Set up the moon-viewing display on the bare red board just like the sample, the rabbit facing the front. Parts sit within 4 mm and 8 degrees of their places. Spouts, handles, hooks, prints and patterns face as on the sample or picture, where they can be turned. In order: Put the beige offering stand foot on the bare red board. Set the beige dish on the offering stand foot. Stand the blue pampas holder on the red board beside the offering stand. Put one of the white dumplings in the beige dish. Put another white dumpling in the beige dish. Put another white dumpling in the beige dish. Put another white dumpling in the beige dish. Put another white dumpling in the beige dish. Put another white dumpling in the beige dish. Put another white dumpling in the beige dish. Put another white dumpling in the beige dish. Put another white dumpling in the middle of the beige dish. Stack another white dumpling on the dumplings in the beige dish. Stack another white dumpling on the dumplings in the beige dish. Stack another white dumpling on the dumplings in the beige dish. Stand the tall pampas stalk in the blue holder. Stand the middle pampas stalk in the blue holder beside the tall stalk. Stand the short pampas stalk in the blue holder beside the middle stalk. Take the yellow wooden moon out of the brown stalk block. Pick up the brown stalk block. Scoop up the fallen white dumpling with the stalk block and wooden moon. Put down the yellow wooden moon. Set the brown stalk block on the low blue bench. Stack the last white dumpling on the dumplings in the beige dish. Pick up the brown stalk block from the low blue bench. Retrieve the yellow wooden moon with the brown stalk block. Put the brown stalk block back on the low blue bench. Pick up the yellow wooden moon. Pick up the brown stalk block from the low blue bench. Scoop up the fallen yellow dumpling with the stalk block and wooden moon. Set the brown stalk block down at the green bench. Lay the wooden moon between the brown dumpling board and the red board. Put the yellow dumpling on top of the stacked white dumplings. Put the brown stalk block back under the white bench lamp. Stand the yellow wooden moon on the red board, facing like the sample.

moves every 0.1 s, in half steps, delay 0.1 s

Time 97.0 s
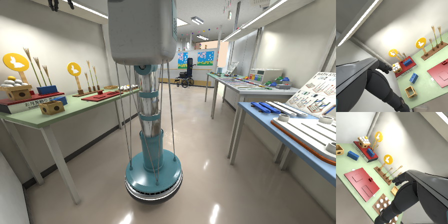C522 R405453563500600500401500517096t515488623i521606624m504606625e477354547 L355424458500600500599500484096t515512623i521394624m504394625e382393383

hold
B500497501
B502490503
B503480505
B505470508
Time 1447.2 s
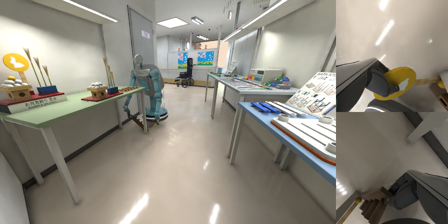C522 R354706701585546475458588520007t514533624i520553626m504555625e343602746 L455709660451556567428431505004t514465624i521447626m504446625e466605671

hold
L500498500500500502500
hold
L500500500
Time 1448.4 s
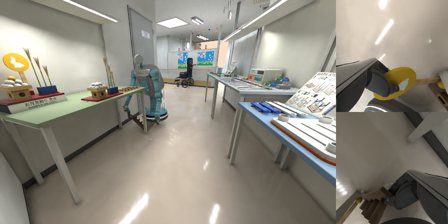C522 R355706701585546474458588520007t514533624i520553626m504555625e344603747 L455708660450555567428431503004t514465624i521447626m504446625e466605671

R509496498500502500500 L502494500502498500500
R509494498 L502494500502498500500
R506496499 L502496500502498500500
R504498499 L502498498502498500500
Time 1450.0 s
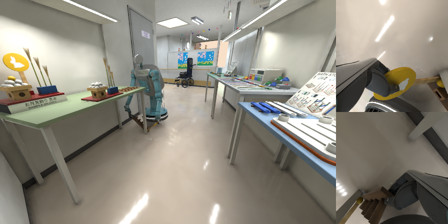C522 R359705699584547473457588521007t514533624i520553626m504555625e346604750 L456706659447553567428430499004t514465625i521447626m504446625e468604671

R507498497
L500498500500500502500
L500498500500500502500
R502498500
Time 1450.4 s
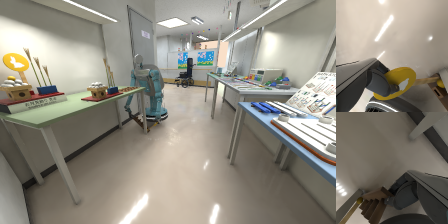C522 R360705699584547474457588522007t513533624i520553626m504555625e347604750 L457706659447552567429429498004t514465625i521447626m504446625e468604671

hold
hold
R502498500 L500498498
R502498498
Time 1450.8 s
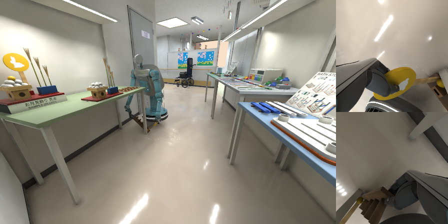C522 R360705699584547474457588522007t513533624i520553626m504555625e347604750 L457706659447552567429429498004t514465625i521447626m504446625e468604671

R507498497 L502496500
R509496498500500500500 L502494500500500502500
R509496498t504535483i499479490 L500494500
R508498500 L500496498502500502500
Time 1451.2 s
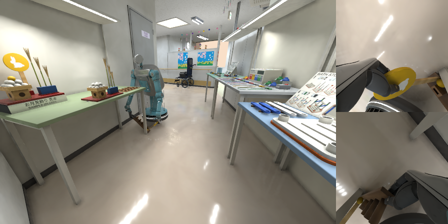C522 R361705698584548474457588522007t514533624i520553626m504555625e347604751 L457705659446552567430429499004t514466625i521447626m504446625e469604672

R509498498 L502496498
R509498498i497481491 L502494498502498502500
R507498497500498498500
R504498499 L500496500500500502500
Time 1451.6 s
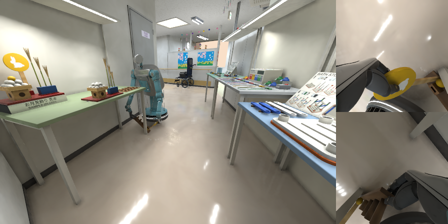C522 R363705698584548474457587522007t514533624i523553626m504555626e348605751 L457704659446550567431428498004t514466625i521447626m504446625e470604672

R502498498 Lt501484494
hold
L500500500
hold
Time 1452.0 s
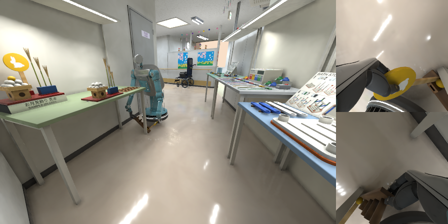C522 R364705698584548475457587522007t514533624i522553626m504555626e348605751 L457703659445550567431428498004t515465625i521447626m504446625e470604673

hold
R502498500
R502498500500500500500 L500498500
R504498501 L500496498
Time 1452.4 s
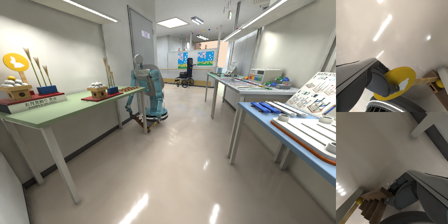C522 R364705698584548475457587522007t514533624i522553626m504555626e349605751 L457703659445550567431428498004t515466624i521447626m504446625e470604673

R506498499500502498500 L502496500500500502500
R509498498502502498500 L502494500
R507498497502502498500 L502494500
R506498499 L502496500500500502500
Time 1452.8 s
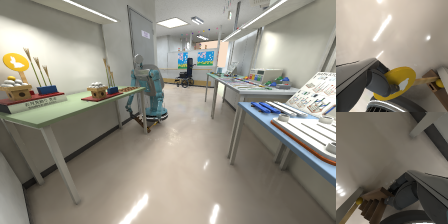C522 R365705698583549475456587524007t514533624i522553626m504555626e349605751 L458702659445550567431427498004t515466624i521447626m504446625e471604674

R506498499 L502496500
R506498499502500498500 L502496498
Rt505535483i497480490
R502500500 L502498500
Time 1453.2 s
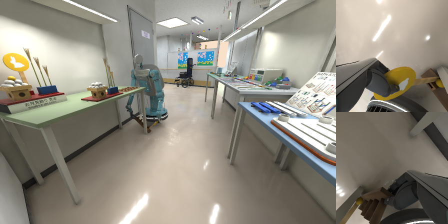C522 R366705697583549475456586525007t513533624i522553626m504555626e350605751 L458702659445550567432427498004t515466624i521447626m504446625e472604675

L500498500
hold
R500498500
hold
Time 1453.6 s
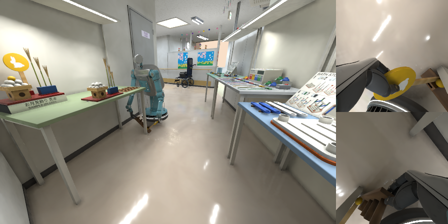C522 R366705697583549475456586526007t514532624i523552625m504555626e350605751 L458701659445550567432427498004t515466624i521447626m504446625e472604675

hold
R502498500 L500498500
R504498499 L500496500500500502500
R506498499500502500500 L502496500
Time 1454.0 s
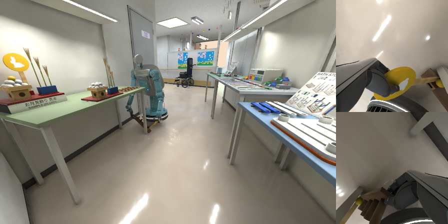C522 R366705697583549475456586525007t514532624i523552625m504555626e350605751 L458701659445550567432427498004t515466624i521447626m504446625e472604675

R509498498t506536483 L502494500
R509498498502500498500 L502492500502500502500
R509498496 L500492500
R509498496 L500494500500500502500
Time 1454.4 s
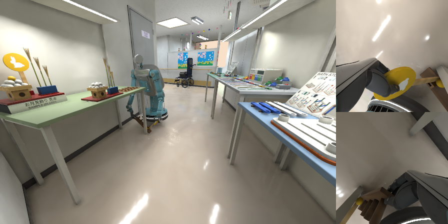C522 R368704697583550475456586527007t514532625i523553626m504555626e351605751 L458700659444549567433426498004t515466624i521447626m504446625e473604676

R509498498500502500500 L500494500
R507498497 L500494500
R504498499 L500496500
R502498498500500498500
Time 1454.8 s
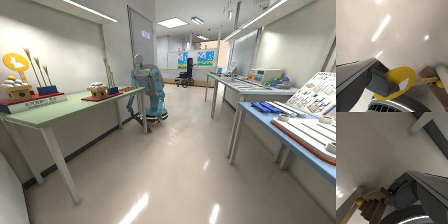C522 R369704696582551475456585528007t514532625i523552626m504555626e352605751 L458699659444549567433426498004t515466624i521447626m504446625e474604677

hold
hold
hold
R502500500 L502498500500500502500
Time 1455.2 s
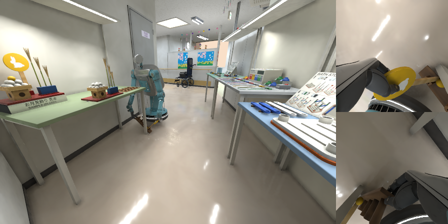C522 R370704696583551475456585528007t514532625i523552625m504555626e352605751 L458699659444549567433426498004t515466624i521447626m504446625e474604678

R504500499 L502496500
R507500497 L502494500
R507498497 L500492498
R509498498t507536483m500490495 L500492498
